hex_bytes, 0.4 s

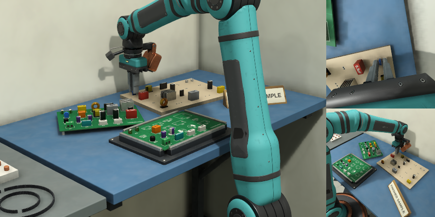R -112 567 1858, 0 100 0, -61 0 79, 14. Base. Camera 601, 0 33 95, 100 1 0

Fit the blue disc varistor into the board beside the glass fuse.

7FC7FD81F800800800DF7800800800
